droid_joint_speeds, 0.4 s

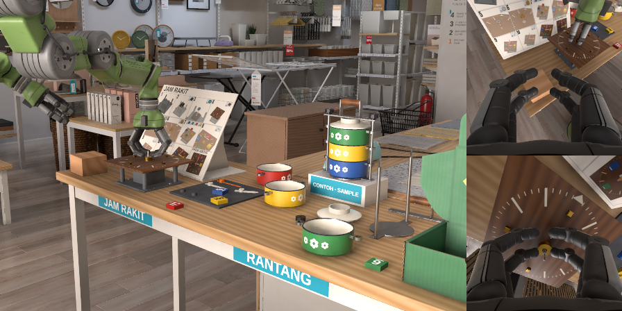R joints -12 34 46 1 30 -98 111, 631 -75 81, 0 0 -100, 36 -93 0, 12, tips 18 -14 131, 18 14 131, -18 17 132, -18 -17 132. L joints 24 -26 73 58 81 -104 55, 559 206 197, 53 -59 -62, -74 -67 0, 21, tips 18 18 147, 18 -18 147, -18 -18 147, -18 18 147. Torso joints 761. Base. Camera -661 -1199 462, 82 52 -22, 54 -84 0

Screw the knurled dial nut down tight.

[0.02, -0.01, 0.00, 0.01, -0.02, 0.00, 0.78, 0.90, 0.000, 0.000, 0.000, 0.000, 0.000, 0.000, 0.000, -0.003, -0.003, 0.000, 0.004, -0.003, 0.00, 0.00, 0.00, 0.00, 0.00, 0.00, 0.00, 0.83, 0.000, 0.000, 0.000, 0.000, 0.000, 0.000, 0.000, 0.000, 0.000, 0.000, 0.000, 0.000, 0.000, 0.000, 0.000, 0.000]
